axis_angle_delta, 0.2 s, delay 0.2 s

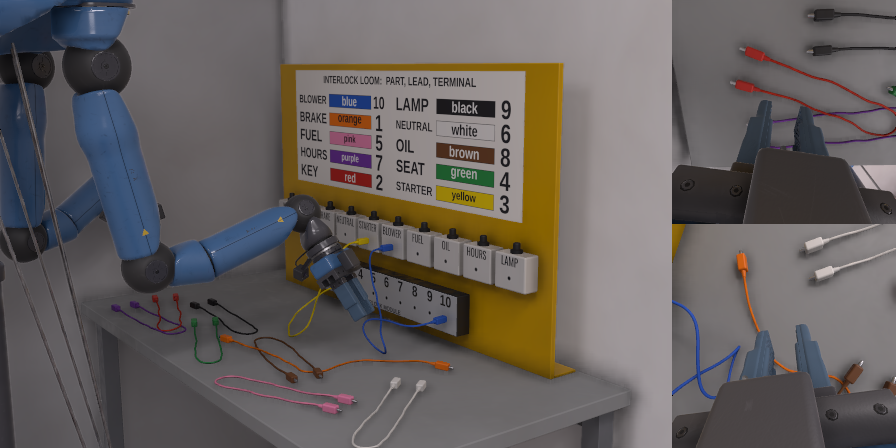R 521 -362 114, 27 -52 -81, -89 -46 0, 24. L 375 290 135, 25 -4 -97, -17 -98 0, 24. Base. Camera -450 -1723 596, 55 82 -18, 83 -56 -2

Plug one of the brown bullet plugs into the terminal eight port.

right position: -7.8 1.1 -1.7; rotation: -0.05 0.01 -1.00 36.6
left position: 0.0 0.0 0.0
